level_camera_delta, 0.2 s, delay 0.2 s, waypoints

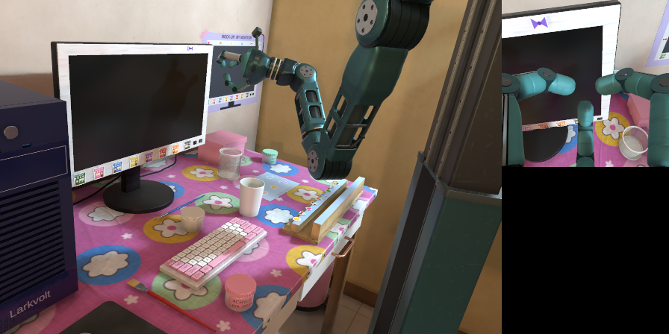R -63 146 1158, -79 21 58, 58 56 59, 26, tips 0 -21 136, 18 11 136, -18 11 137. Base. Camera 548, 4 36 93, 99 -11 0

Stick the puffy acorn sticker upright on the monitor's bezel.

R590570530473515483501t500500500i500500500m500500500 B501500500
